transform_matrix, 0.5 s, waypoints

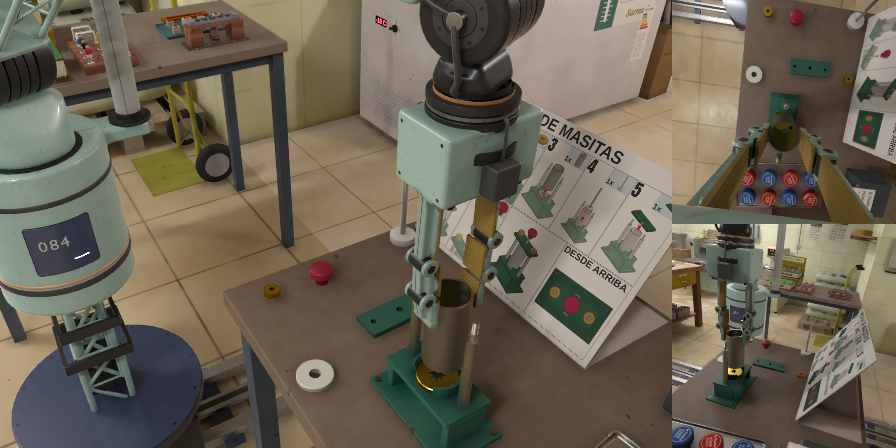R 861 371 209, 0 2 -100, 0 100 2, 54. Camera 1270 -22 703, -71 41 -58, 51 86 -1
matrix: -1.000 -0.001 0.003 0.861 -0.001 1.000 0.016 0.371 -0.003 0.016 -1.000 0.209; gripper: 0.054

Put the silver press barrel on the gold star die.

matrix: -1.000 -0.002 0.000 0.860 -0.002 1.000 0.002 0.367 0.000 0.002 -1.000 0.193; gripper: 0.049
